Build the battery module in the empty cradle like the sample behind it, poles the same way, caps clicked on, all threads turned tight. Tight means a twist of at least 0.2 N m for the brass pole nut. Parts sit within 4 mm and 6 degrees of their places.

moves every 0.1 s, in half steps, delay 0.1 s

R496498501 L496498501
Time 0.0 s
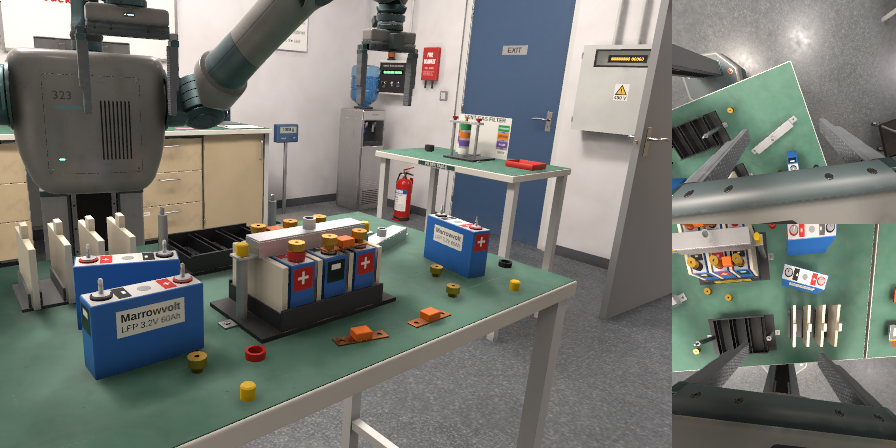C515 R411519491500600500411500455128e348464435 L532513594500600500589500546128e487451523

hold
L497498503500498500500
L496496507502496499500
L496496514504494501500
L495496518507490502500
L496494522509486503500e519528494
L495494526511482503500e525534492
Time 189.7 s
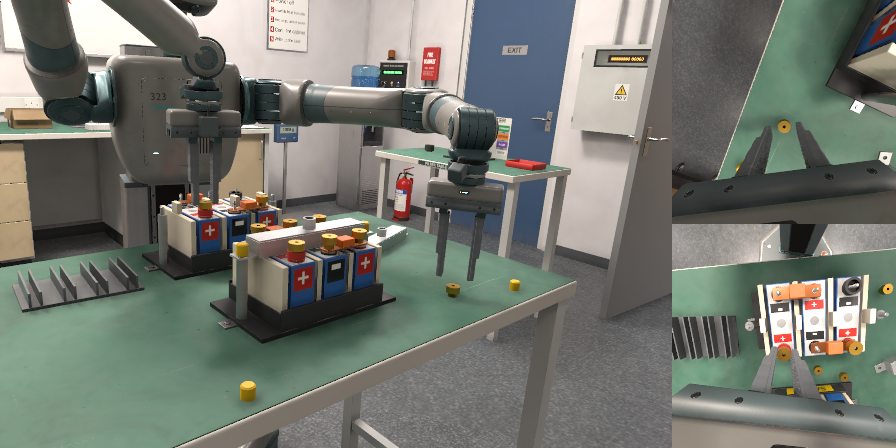C515 R440560502500600501594500534025e373443484 L559584481500600500405500531044e552513566

R498498501499652502500
R498498501499600502510
R496498501501506502500
R496498501500416500500
R496498499500366500500
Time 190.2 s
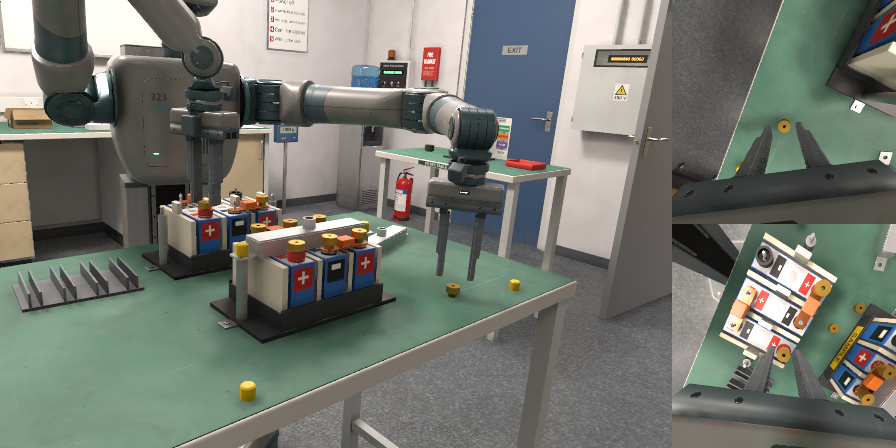C515 R440560503500600501588501453035e379433497 L559584481499600500405500531044e552513566

R496500499500350500500
R498498501500346500500e477566425
R498498501500346500500
R498498501499346498500
R496500499499348498500e483564443
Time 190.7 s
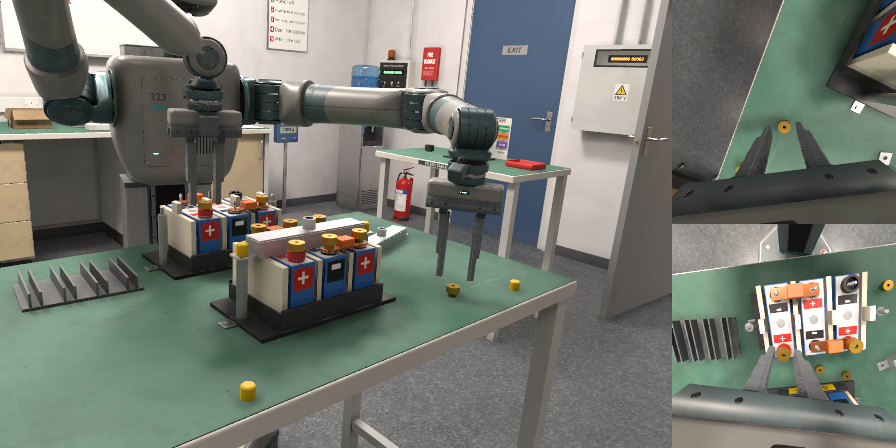C515 R440560502499600501586501551035e373445482 L559584481500600500405500531044e552513566

R496500499500348500500
R496498501500346500500
R499498502500346500500e489562457
R499498502502346499500
R498500501500348500500e492556467
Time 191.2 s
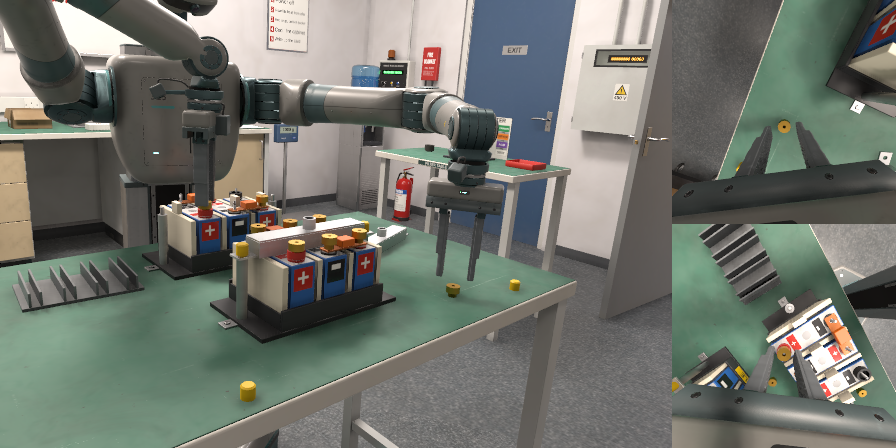C515 R440560502499600499492501600035e369458472 L559584481500600500405500531044e552513566

R498500501500346500500
R498500501500346500500e496550472
R498498501500346500500
R498498501500346500500
R496500501500348500500e497550476
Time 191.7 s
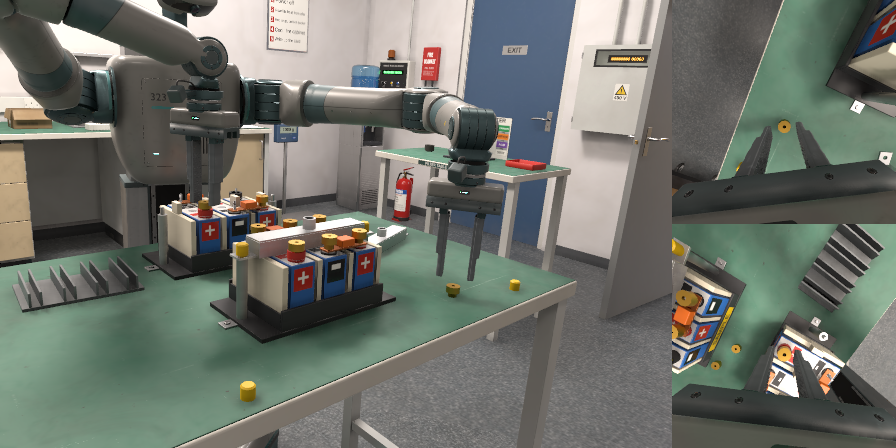C515 R440560502500600499407501537035e367469466 L559584481500600500405500531044e552513566

R496500501500350500500
R496498501500352500500
R499498502500354500500e499544484
R498498501500354500500
R499500502500354500500e503536489
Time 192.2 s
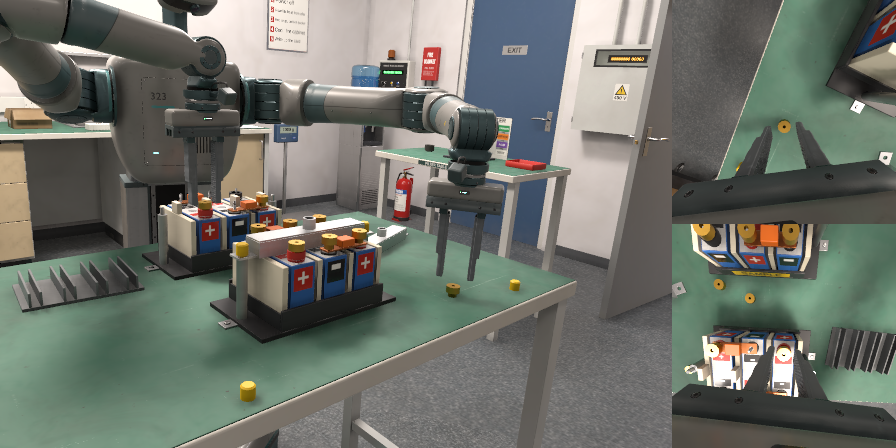C515 R440560502501600500424501435035e366479461 L559584481500600500405500531044e552513566

R496500501500354500500
R497500503500354500500
R496498501500364500500e503538489
R498498501499404498500
hold
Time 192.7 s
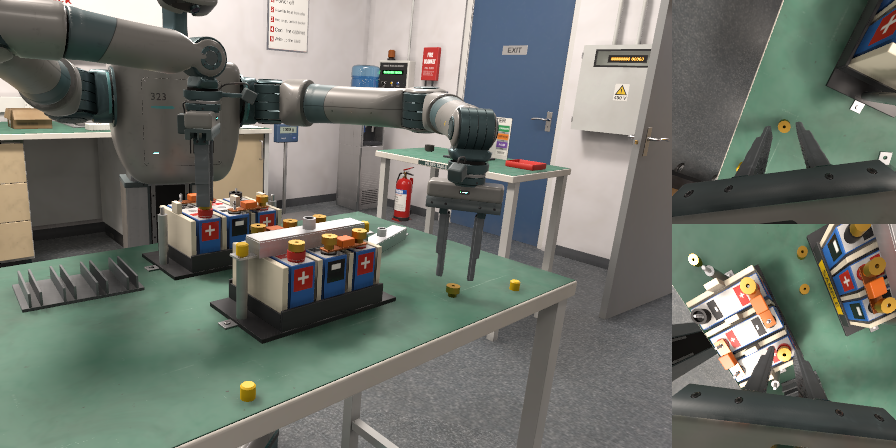C515 R440560502500600501518501402035e367487458 L559584481500600500405500531044e552513566

hold
hold
hold
R496498501498548501465
R496498501500594500500e498478507
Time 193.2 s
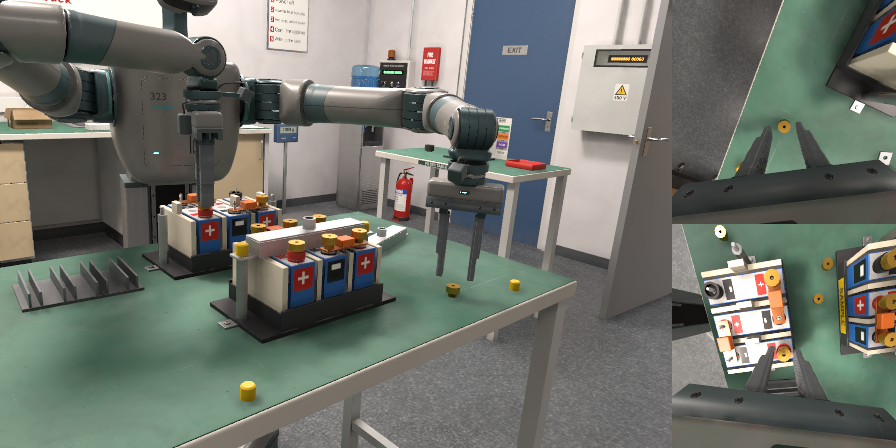C515 R440560502501600501539501408035e367488458 L559584481500600500405500531044e552513566

R498498501500632500500
R498498501500642500500e499464511
R498498501500646500500
R498498501500646500500e502462514
R498498501500648500500
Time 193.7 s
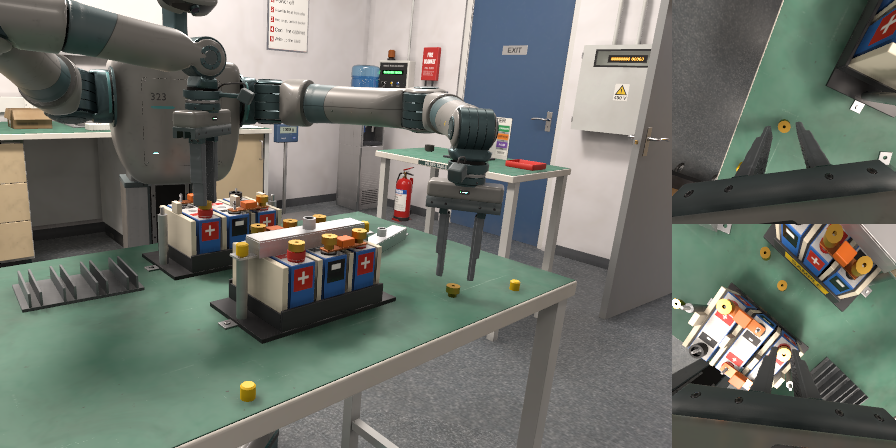C515 R440560502501600500458500409025e367481460 L559584481500600500405500531044e552513566

R498498501500646500500e503460516
R496498501500648500500
R496498501500650500500e503458518
R496498501500652500500
R496498501500654500500e507454523
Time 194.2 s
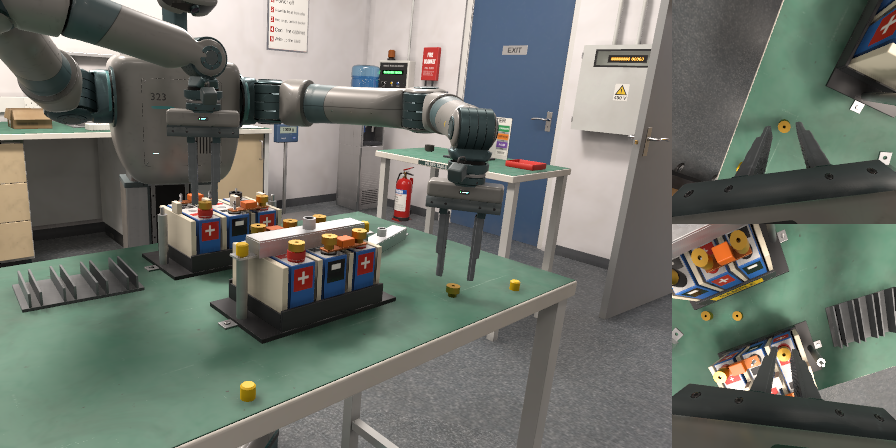C515 R440560502500600499400500492025e367473463 L559584481500600500405500531044e552513566

R496498501500654500500
R498498501500654500500e508452527
R498498501500654500500
R498498501500654500500e512450532
R498498501500654500500
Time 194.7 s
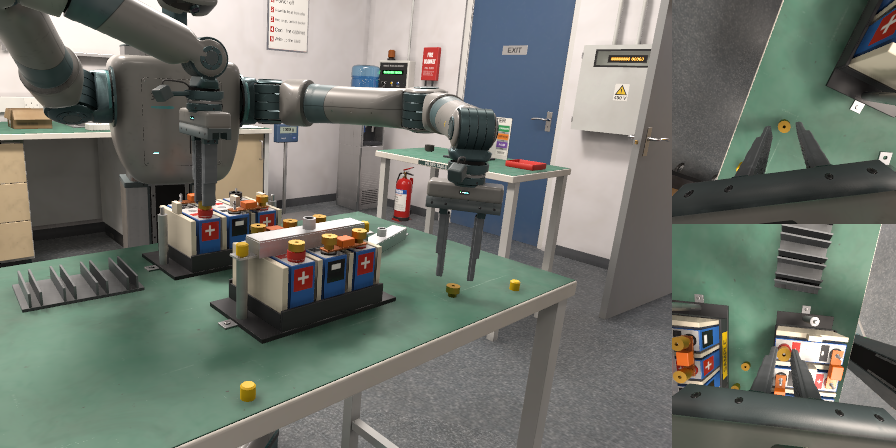C515 R440561502499600500449500586025e368463469 L559584481500600500405500531044e552513566

R498498501500654500500e514446538
R498498501498654501500
R498498501498654501500
R498498501498654501500e519444551
R498498501498654501500
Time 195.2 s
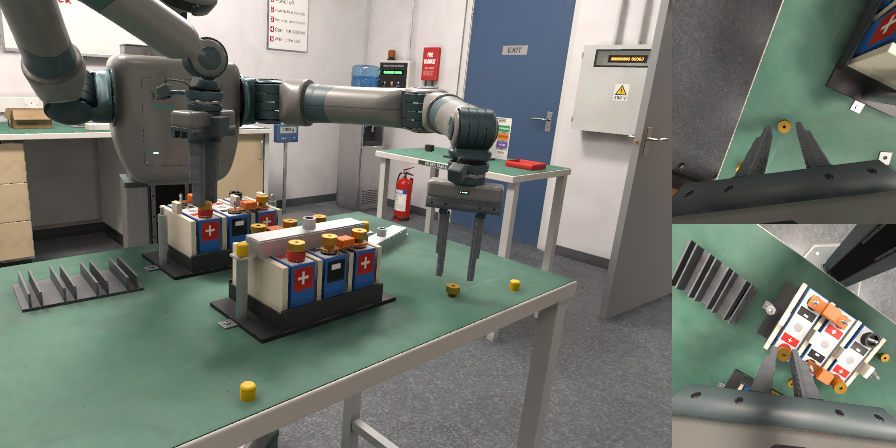C515 R440561502499600501554500584025e371451477 L559584481500600500405500531044e552513566

R498498501498654501500
R498498501498654501500e532438570
R498498501498652501500
R498498501498652501510
R498498501498592501500
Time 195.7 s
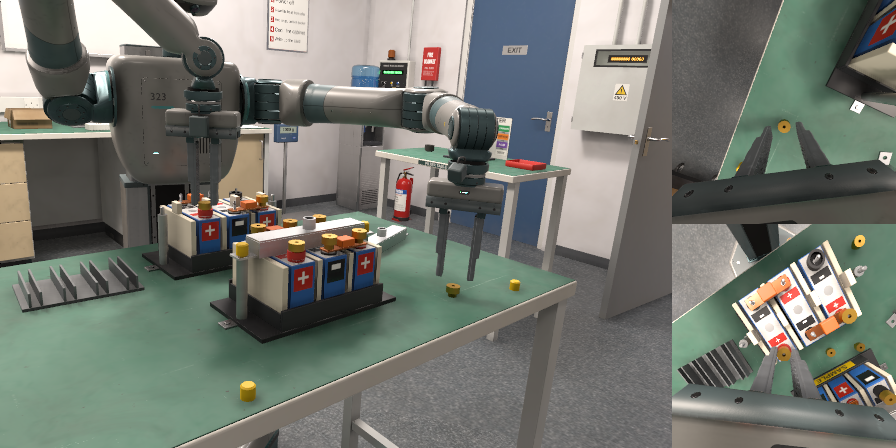C515 R440561502500600501599500488025e375438490 L559584481500600500405500531044e552513566

R496498501500496500500
R496498501500408500500
R494500500500362500500
R495500497500350500500
R498498501500348500500
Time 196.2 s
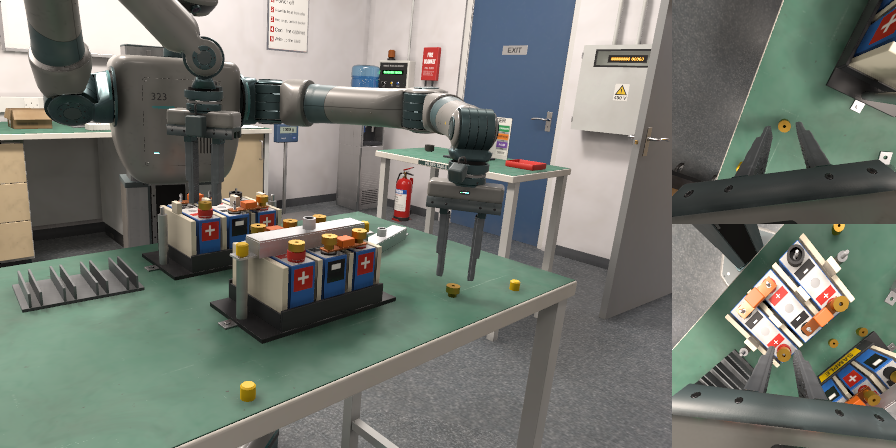C515 R440561503500600501599500490035e375439490 L559584481500600500405500531044e552513566

R499498502500348500500e480566435
R498498501500346500500
R498500501500346500500
R498500499500346500500e489564451
R498500499500346500500
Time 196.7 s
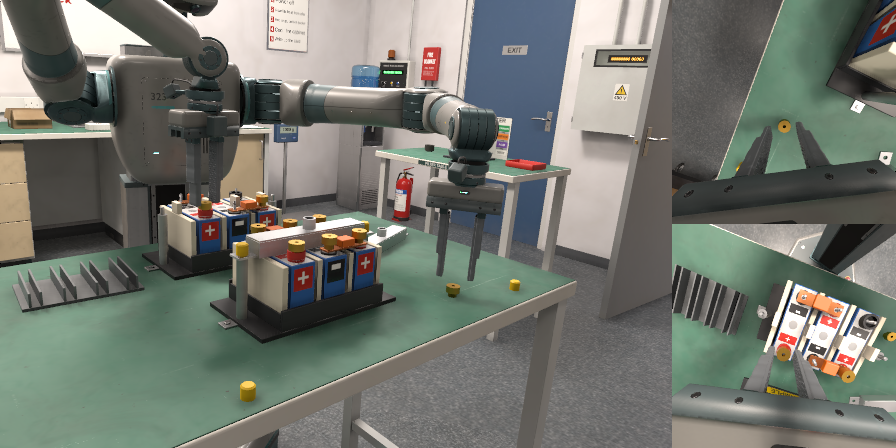C515 R440560503499600500554501584035e371452476 L559584481500600500405500531044e552513566

R496498501500346500500e488556460
R497498503502346499500
R498498501502348499500e490554467
R498500501500348500500
R498500501500348500500
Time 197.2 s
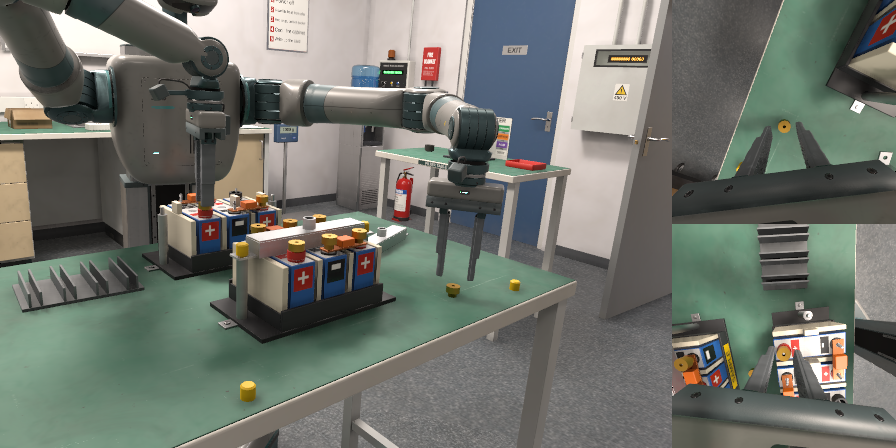C515 R440560502499600499448500585035e368464468 L559584481500600500405500531044e552513566

R496500501500346500500e496554472
R498498501500346500500
R498498501500348500500e496544478
R499498502500350500500
R496500501500352500500e497544482
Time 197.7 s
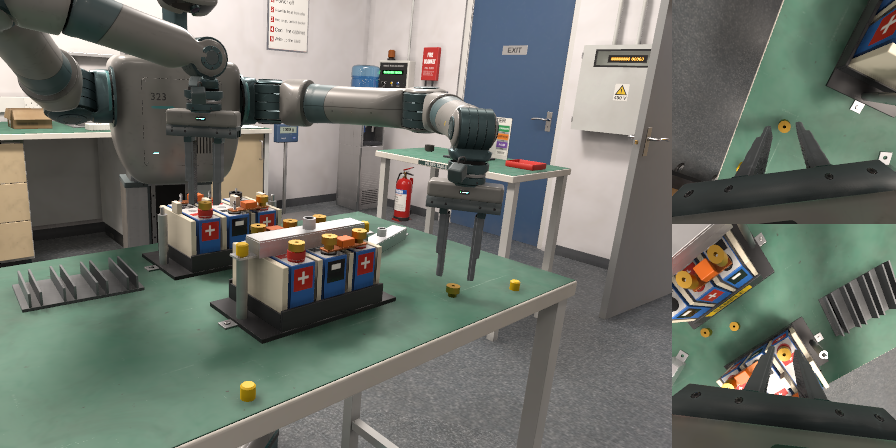C515 R440560502500600499400500492035e367474463 L559584481500600500405500531044e552513566

R498500501500352500500
R498500501500354500500e500540485
R499498502500354500500
R497498503500354500500
R496498501500354500500e500542487
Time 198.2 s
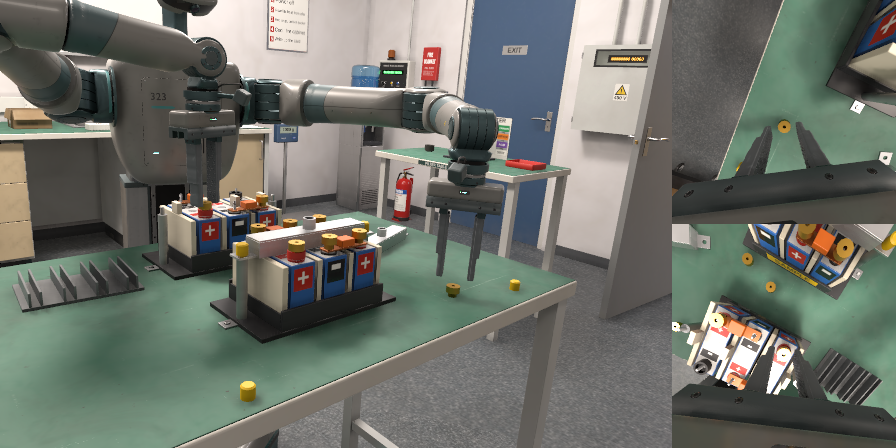C515 R440561502501600500459500409035e367482460 L559584481500600500405500531044e552513566

R496500501500368500500
R498498501500410500500
R496498501500454500500
R499498502
hold
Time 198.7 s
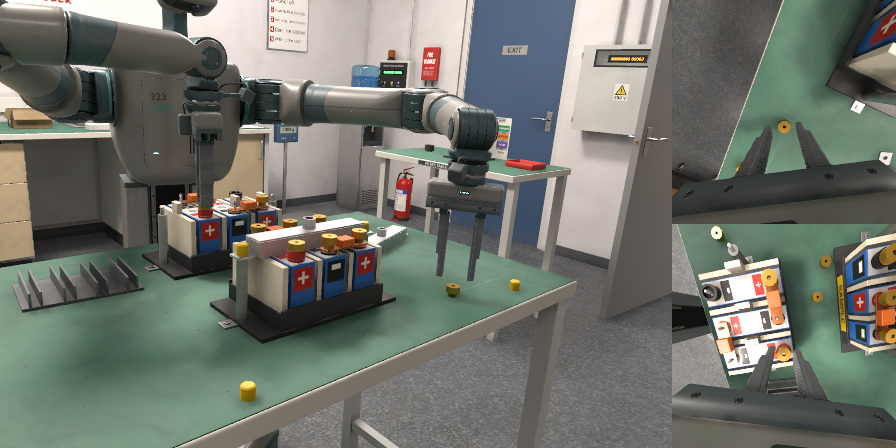C515 R440561502500600501538501407035e367489458 L559584481500600500405500531044e552513566

hold
R498498501500546500465e497486503
R498498501500592500500
R498498501500630500500
R496498501500642500500e497466509
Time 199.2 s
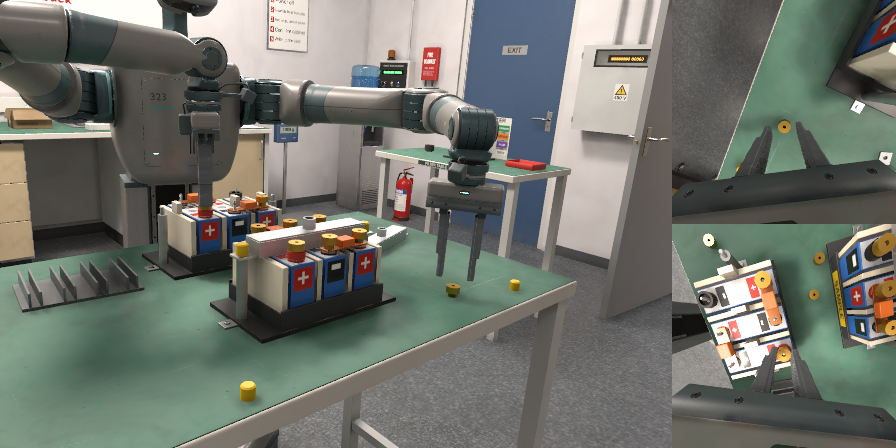C515 R440561502500600501520501402025e367487458 L559584481500600500405500531044e552513566

R496498501500644500500
R496498501498646501500e500460513
R496498501498646501500
R496498501500646500500e503460516
R496498501500644500500
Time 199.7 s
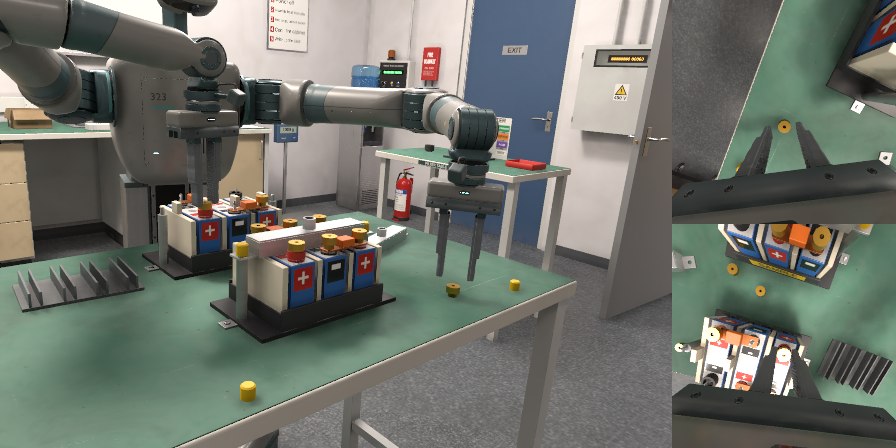C515 R440561502501600500426500433025e367479461 L559585481500600500405500531044e552513566

R496498501500644500500
R496498501500644500500e506460519
R497498503500644500500
R499498502500644500500
R499498502500644500500e507458523
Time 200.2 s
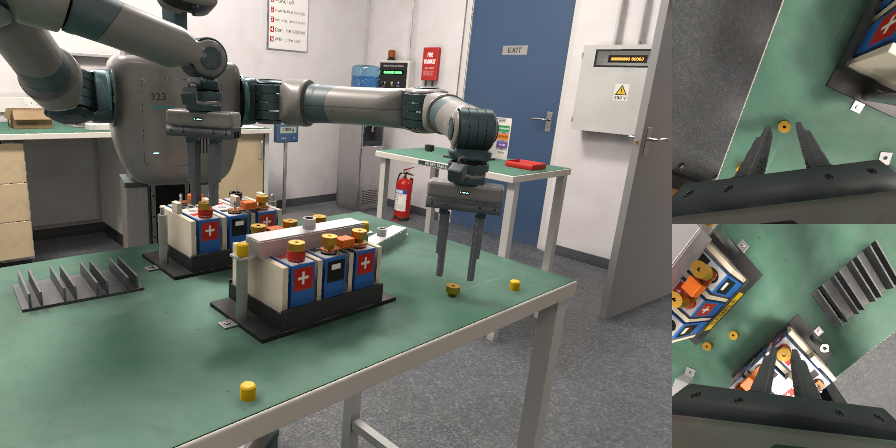C515 R440561502500600499405500530025e367470465 L559584481500600500405500531044e552513566

R499498502500646500500
R498498501500646500500e506452527
R498498501500646500500
R498496501500642500500
R498496501500626500500e509458529
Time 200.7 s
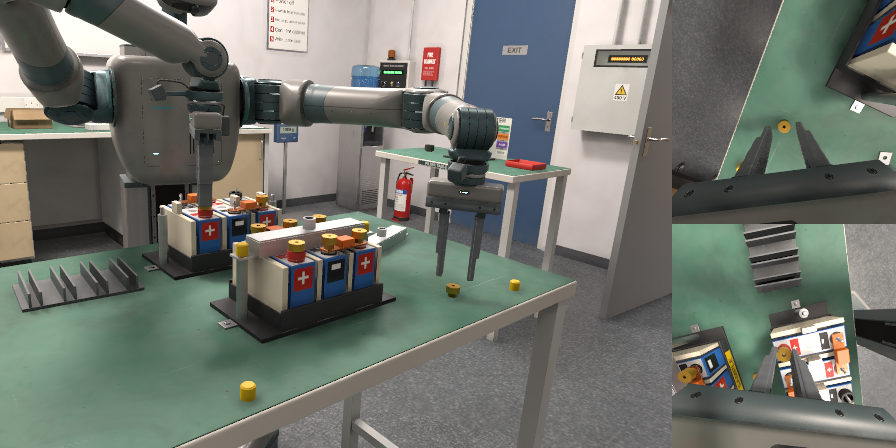C515 R439561502499600500479500598025e369461470 L559584481500600500405500531044e552513566

R498496501499610498500
R498496501498596499500
R498496501498592499500
R498496501500590500500
R496498501500480500500e500512492
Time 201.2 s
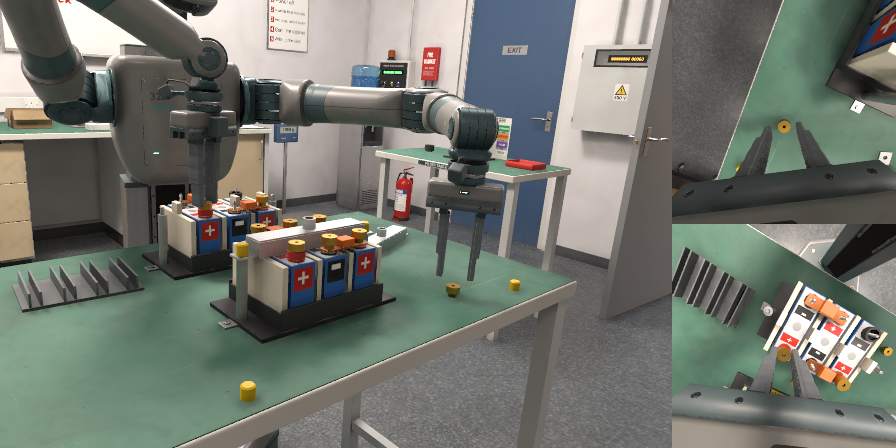C515 R440561502499600500556500583025e370452476 L559584481500600500405500531044e552513566

hold
hold
hold
hold
R496500501500510500500
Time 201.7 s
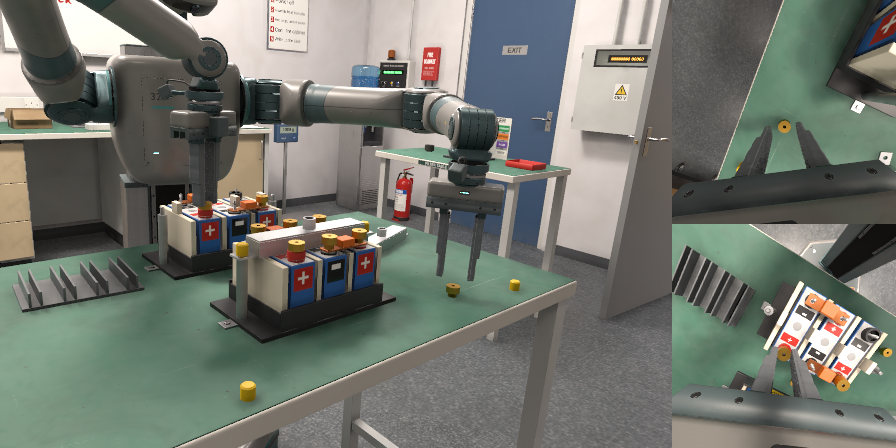C515 R440561502499600500549500587023e370453475 L559584481500600500405500531044e552513566

R496500501500520500500
R496500501500520500500
hold
hold
hold
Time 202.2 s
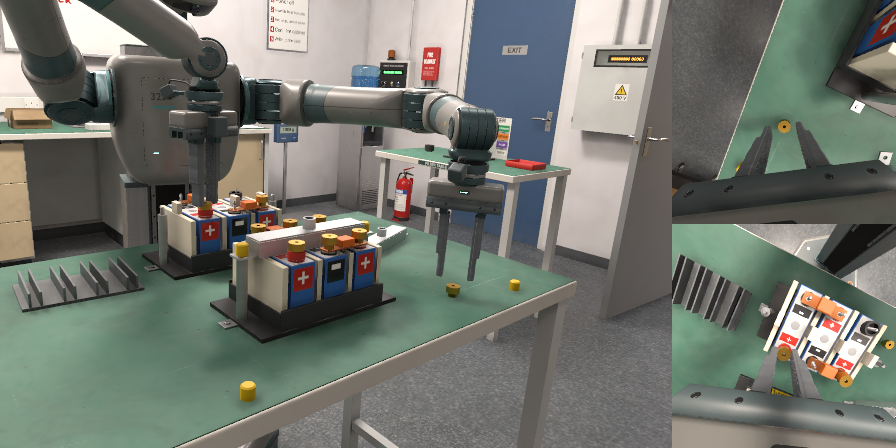C515 R440561502499600500557500582023e370452476 L559584481500600500405500531044e552513566

R496500501500520500500
R496500501500536500500
R496500501500536500500
R496500501500522500500
hold
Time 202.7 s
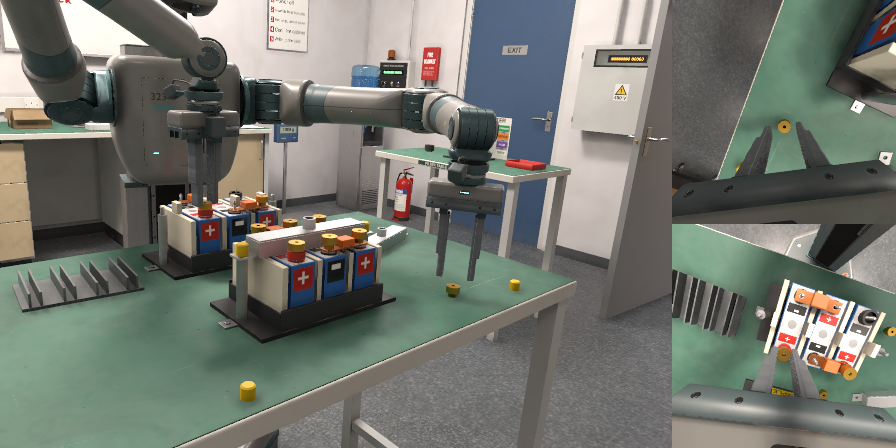C515 R440561502499600501568500573023e370451477 L559584481500600500405500531044e552513566

hold
hold
R496500501500512500500
R496500501500522500500
R496500501500522500500
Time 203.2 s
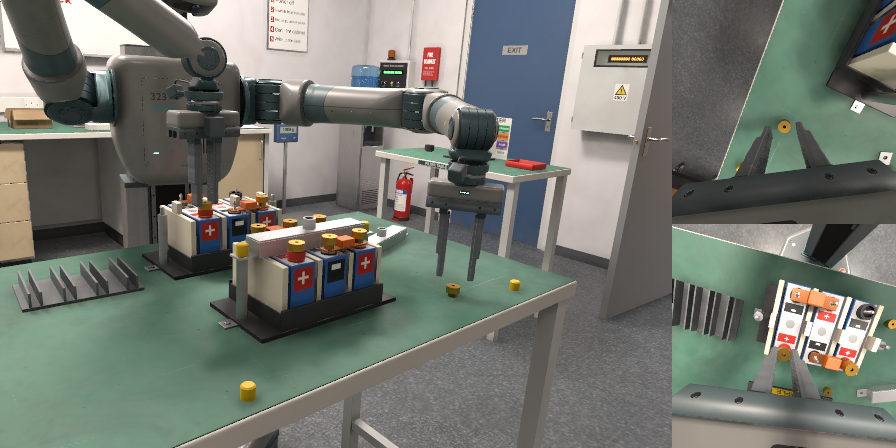C515 R440561502500600501572500569023e370450478 L559584481500600500405500531044e552513566

hold
hold
hold
R496500501500502500511
hold
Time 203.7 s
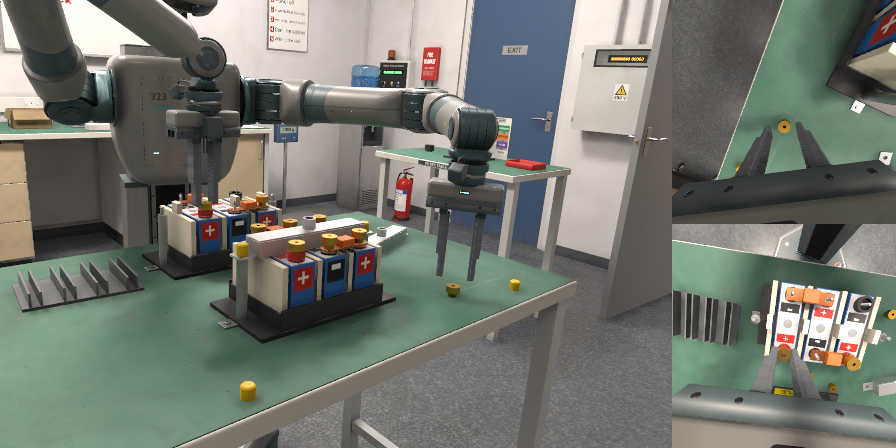C515 R440561502500600501577500564024e371449478 L559584481500600500405500531044e552513566

R498498501
hold
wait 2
R497484497500492500500 L496512501
R495472491500482500500 L496524501
R494466479500456500500e475510487 L496532501
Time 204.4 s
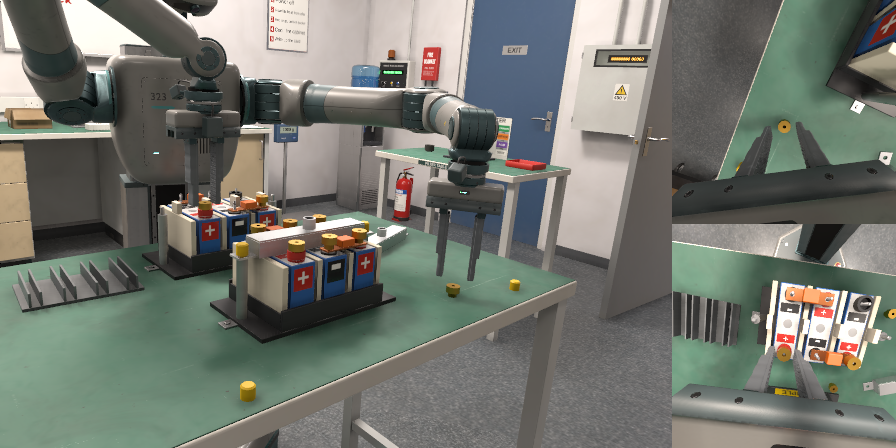C515 R440560502499600501577500564034e370449478 L559585481500600500405500531044e552513566

R491470469500434500510 L496524501
R490476459500414500500 L496514501
R490480453500404500500 L496506501500500500465
R489482451499398498500
R489484451499396498500e466548464 L498500501
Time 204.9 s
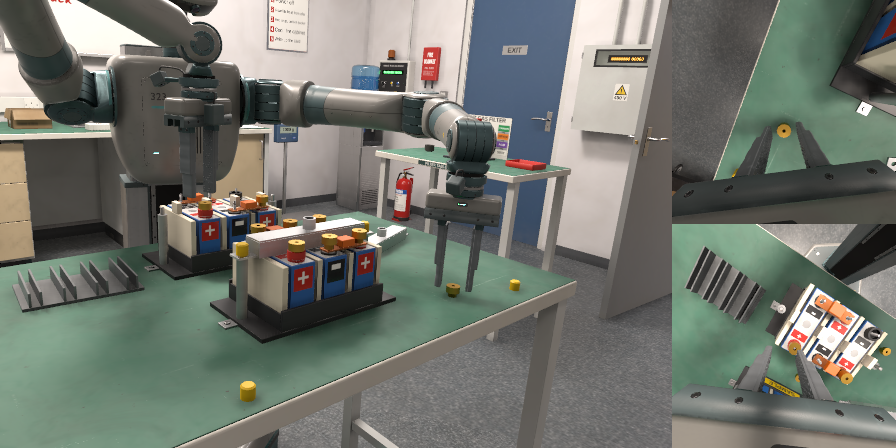C515 R438555496499600501541500591044e364454474 L559590481500600500405500531040e552515566

R489486451499396498500
R489488451500396500500
R489488451500396500500
R489490449498396501500e475546474
R489490451500396500500e477540478
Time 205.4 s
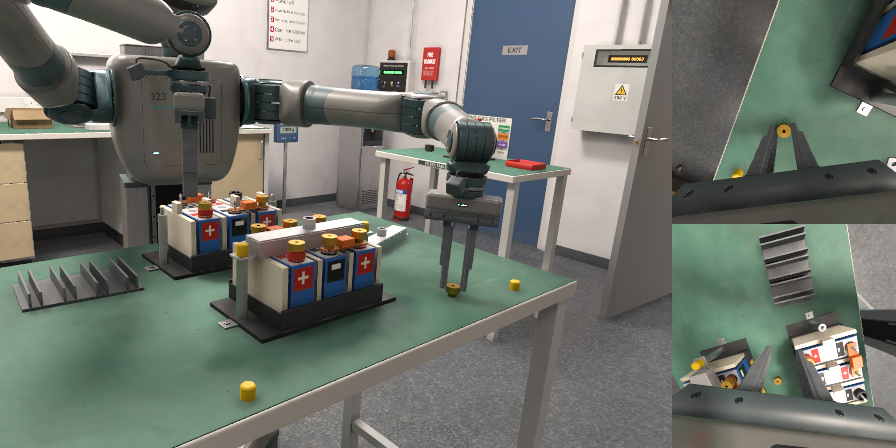C515 R437552485500600500467500594044e356464467 L559590481499600500405499531025e552515566

R491488450499396498500e480538481 L499500502
R490490453500396500500e480540481
R489488451499396498500e482540482
R489490451500396500500e485538484
R491488450500396500500
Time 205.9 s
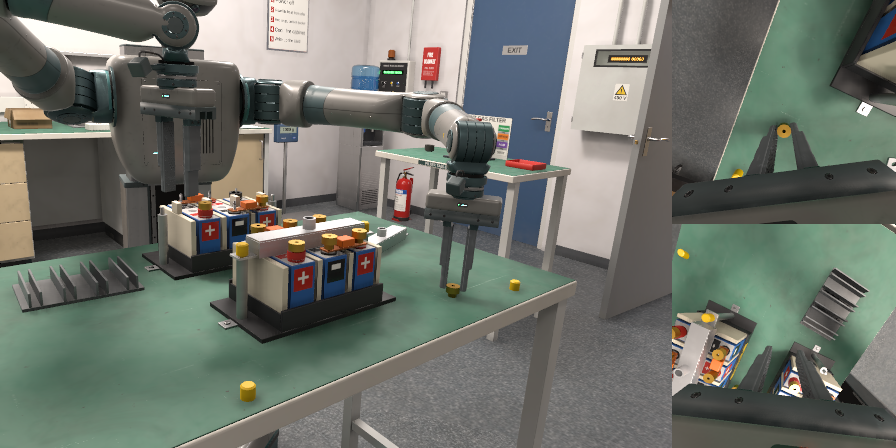C515 R435550475500600500411500546044e351472463 L559590481499600500405499531025e552516566

R490490453500396500500
R490488453500396500500
R489488451500396500500e492532488
R490488453498398501500e495524491
R492490459498412499500e496520493
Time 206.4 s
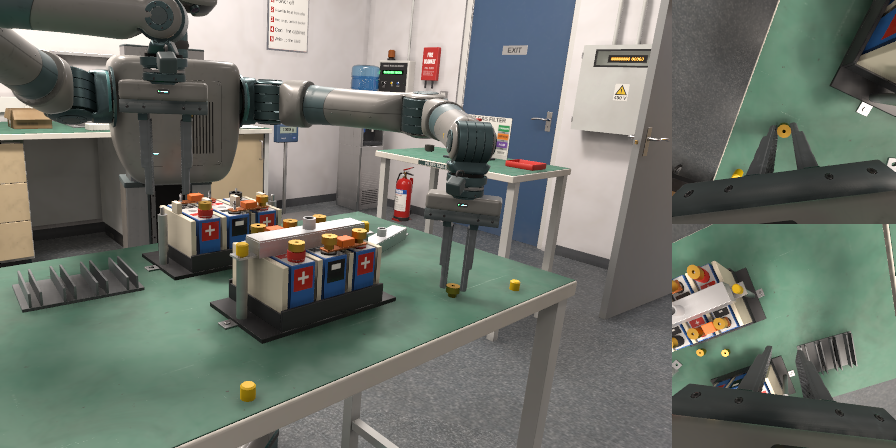C515 R433548464500600501404500473044e348479460 L559590481499600500405499531025e552516566

R493492469499430498500e498518494
R494494481500458500500
hold
R499498498498494501500
hold
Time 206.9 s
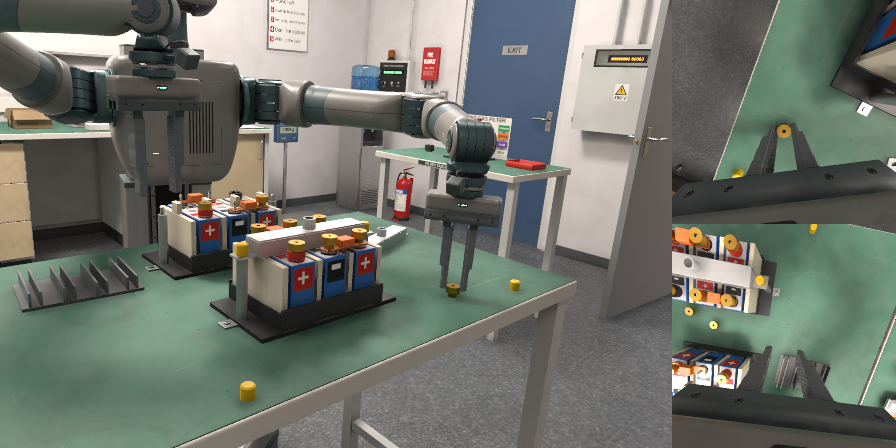C515 R432546458500600501426501433044e347482459 L559590481499600500405499531025e552516566

hold
R499498502
hold
hold
R499498504
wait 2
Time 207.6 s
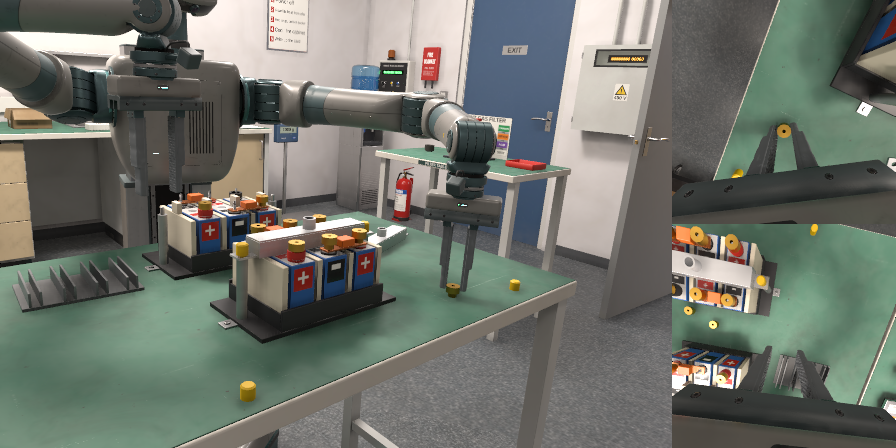C515 R432546458500600500426500433044e347482459 L559590481499600500405499531025e552516566

hold
hold
L491482505499498498500
L480462508499496498500
L453434518499488498500
L427416528500482500500
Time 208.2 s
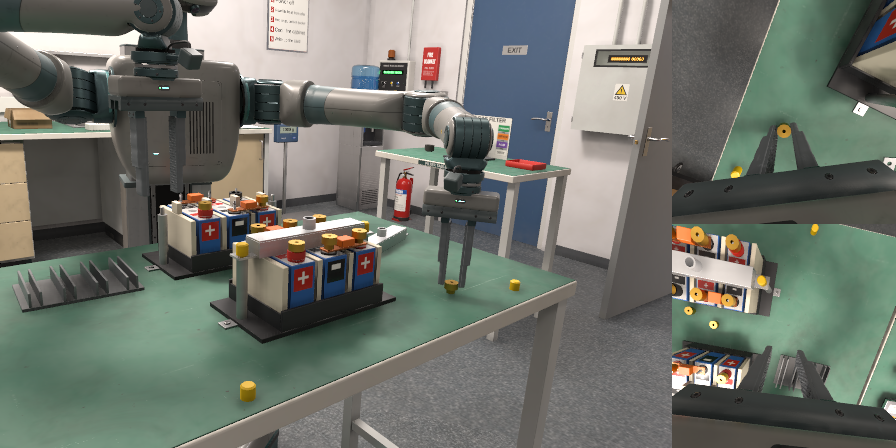C515 R432546458500600500426500433044e347482459 L558587482500600500404500529025e553515567

L405406539501478502500
L392402545501476502500
L383406550501472502500
L378412554502470501500
L373424555502470501500e498456509
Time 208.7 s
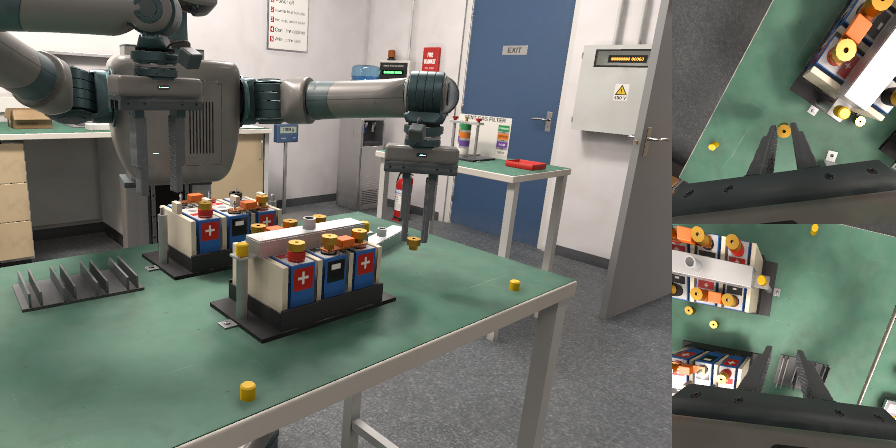C515 R432546458500600500426500433044e347482459 L538568490500600499401501513025e555506573

L367434557502468501500e494456500
L363446558501468502500
L359456559501466502500
L357466560501466502500
L357472560502466501500
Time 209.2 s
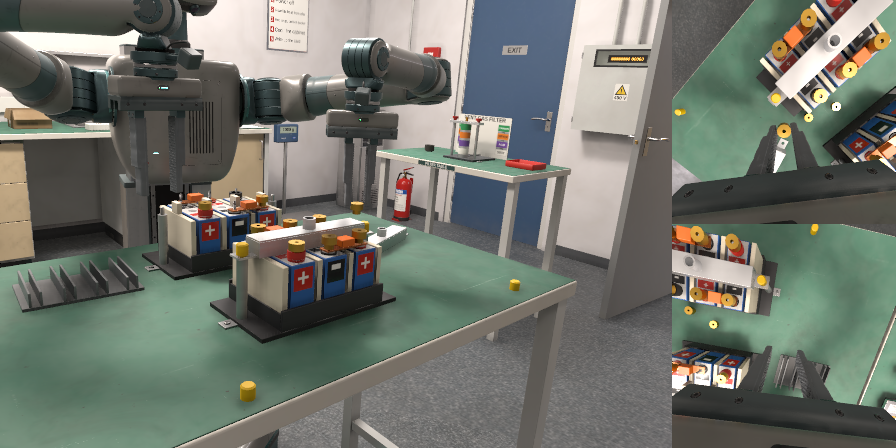C515 R432546458500600500426500433044e347482459 L510556502501600499401501490025e555497575

L355474561502466501500e473462458
L355474561502466501500e464454450
L355476561501466502500
L353480561501466502500
L354484563501464502500
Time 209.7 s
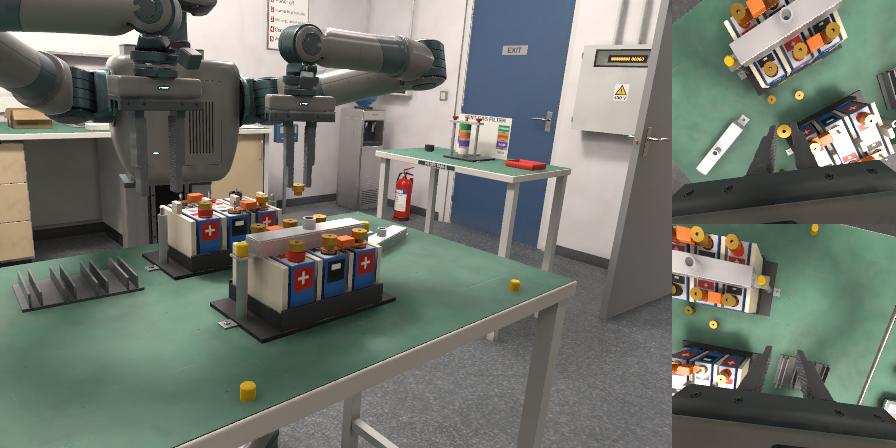C515 R432546458500600500426500433044e347482459 L481552514501600499406501466025e549488567

L353490561501464502500
L353498561501464502500
L355504561501466502500e410448417
L361508559502468501500e404448418
L373512555502470501500
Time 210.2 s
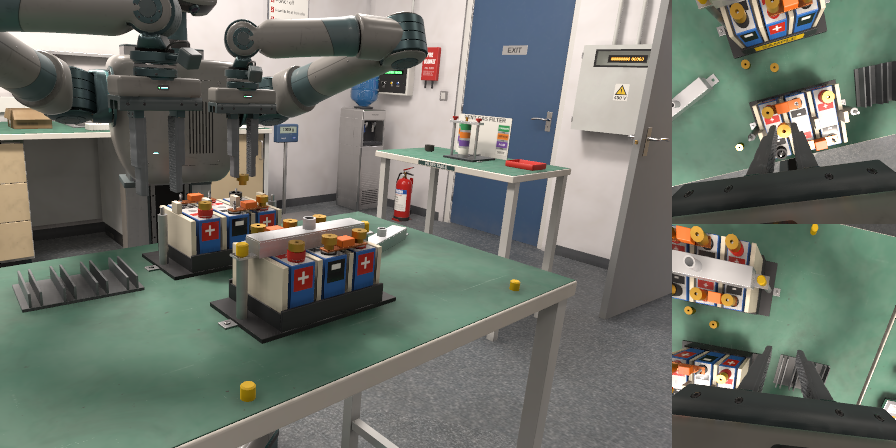C515 R432546458500600500426500433044e347482459 L452551526501600499418500443025e534477551

L402518542501476502500
L434522530501484502500
L465518517
hold
hold
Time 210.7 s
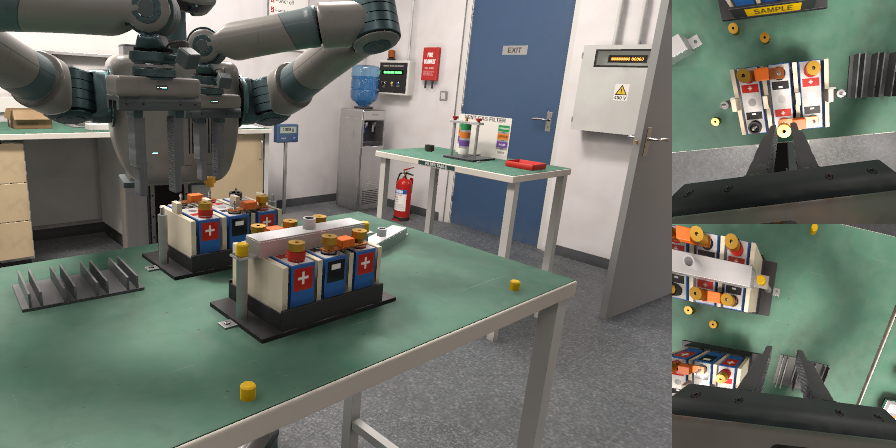C515 R432546458500600500426500433044e347482459 L435555533501600500426501433025e518471539

hold
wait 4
L503500503
hold
hold
hold
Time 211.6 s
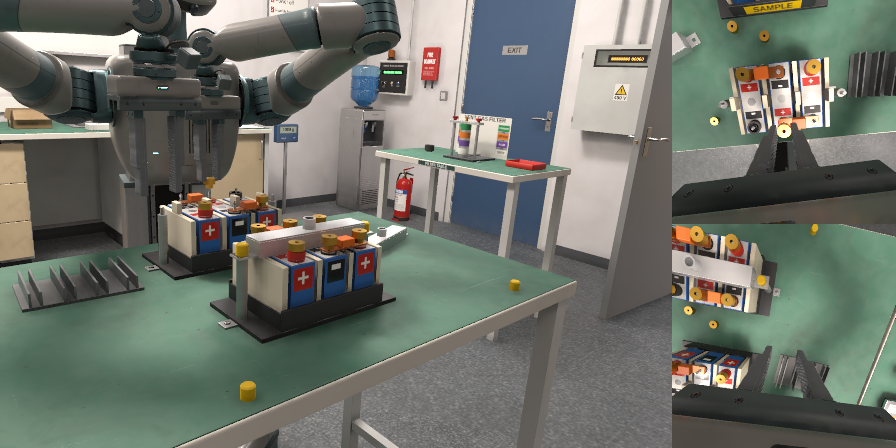C515 R432546458500600500426500433044e347482459 L435555533500600500426500433025e517471539

hold
L501500502
L501504502499500502500
L501510502
L501512502
L501514502
L499514502
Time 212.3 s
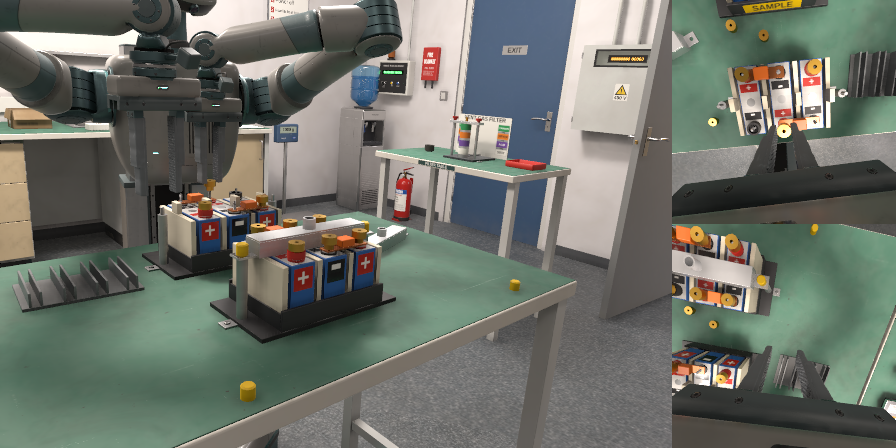C515 R432546458500600500426500433044e347482459 L436556533499600500426499433025e518472539

L499498502
hold
hold
hold
hold
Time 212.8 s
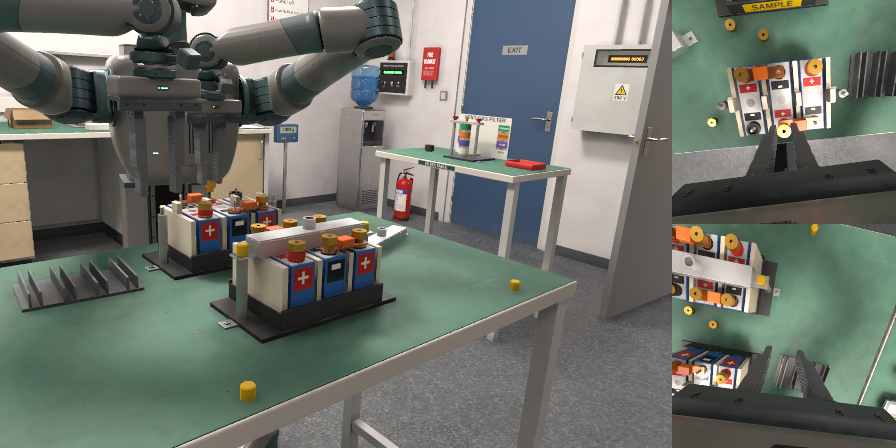C515 R432546458500600500426500433044e347482459 L435557533499600500426499433025e518473539

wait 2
L499500502
hold
L499502504
L501502504
L501502504
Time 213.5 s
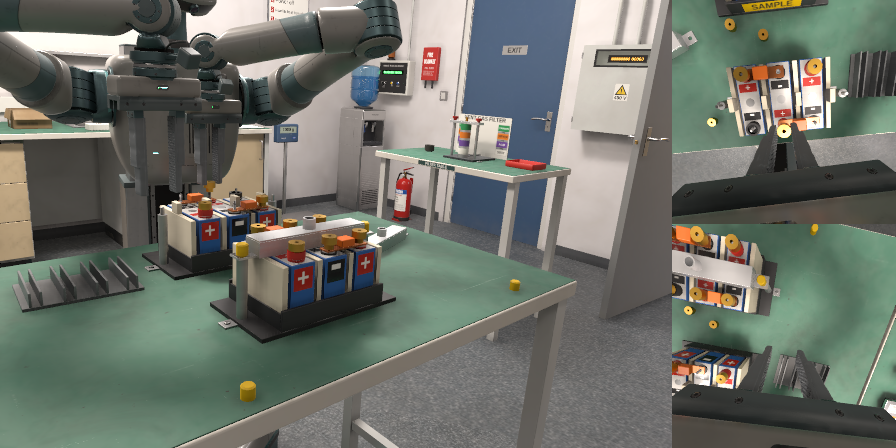C515 R432546458500600500426500433044e347482459 L435557533499600500426499433025e518473538

L501502502
L501502502
L501502502
L501502502
L501502502
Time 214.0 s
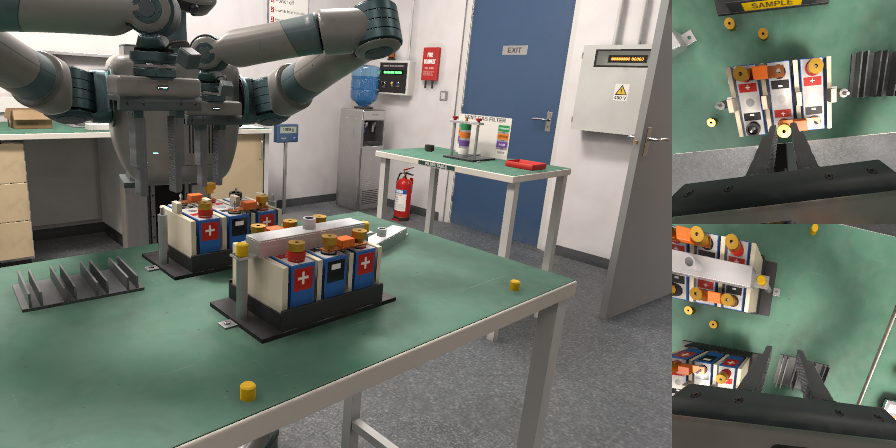C515 R432546458500600500426500433044e347482459 L435558533499600500426499433025e518473538

L501502502
L501502502
L501502502
L501502502
L501502502
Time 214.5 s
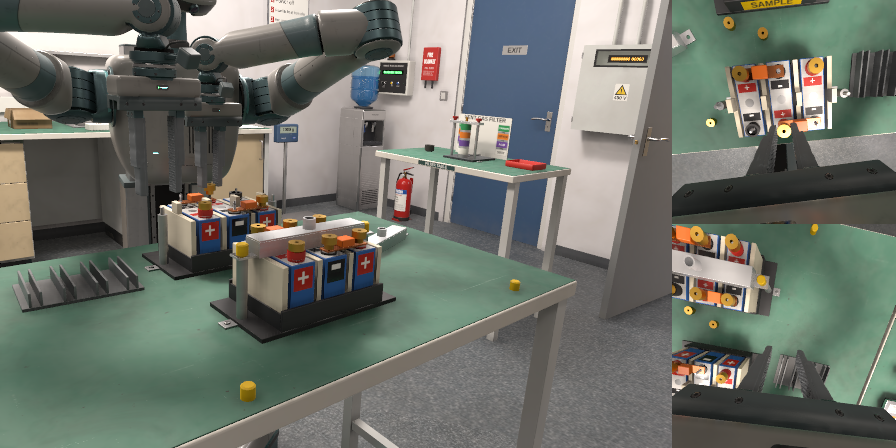C515 R432546458500600500426500433044e347482459 L435558533499600500426499433025e518474538

L501502502
L501502502
L501502502
L501502502
L501502502
